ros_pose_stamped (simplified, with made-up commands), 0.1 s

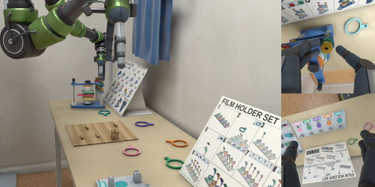R 301 -469 402, 0 1 -100, 14 99 1, 126, tips 0 -75 146, 12 74 147, -12 74 147. L 501 527 171, 0 4 -100, -29 -96 -4, 32, tips 0 25 145, 12 -24 147, -12 -25 146. Base. Camera 87 -1195 481, 35 91 -22, 93 -35 3
right_pose: {position: {x: 0.3009, y: -0.4687, z: 0.4017}, orientation: {x: -0.071, y: -0.997, z: -0.003, w: 0.002}}
right_gripper: {position: 0.1261}
right_thumb: {thumb_x: 0.0000, thumb_y: -0.0749, thumb_z: 0.1456}
right_index: {index_x: 0.0115, index_y: 0.0737, index_z: 0.1467}
right_middle: {middle_x: -0.0115, middle_y: 0.0737, middle_z: 0.1467}
left_pose: {position: {x: 0.5012, y: 0.5271, z: 0.1712}, orientation: {x: -0.989, y: 0.145, z: 0.003, w: 0.021}}
left_gripper: {position: 0.0325}
left_thumb: {thumb_x: 0.0000, thumb_y: 0.0250, thumb_z: 0.1451}
left_index: {index_x: 0.0115, index_y: -0.0243, index_z: 0.1467}
left_middle: {middle_x: -0.0115, middle_y: -0.0247, middle_z: 0.1463}
base: {forward: 0.0000, left: 0.0000, turn_left: 0.000}

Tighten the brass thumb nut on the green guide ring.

right_pose: {position: {x: 0.3012, y: -0.4691, z: 0.4015}, orientation: {x: -0.071, y: -0.997, z: -0.003, w: 0.003}}
right_thumb: {thumb_x: 0.0000, thumb_y: -0.0748, thumb_z: 0.1456}
right_index: {index_x: 0.0115, index_y: 0.0736, index_z: 0.1468}
right_middle: {middle_x: -0.0115, middle_y: 0.0736, middle_z: 0.1468}
left_pose: {position: {x: 0.5040, y: 0.5263, z: 0.1710}, orientation: {x: -0.990, y: -0.138, z: 0.000, w: 0.018}}
left_gripper: {position: 0.0324}
left_index: {index_x: 0.0115, index_y: -0.0248, index_z: 0.1466}
left_middle: {middle_x: -0.0115, middle_y: -0.0247, middle_z: 0.1462}
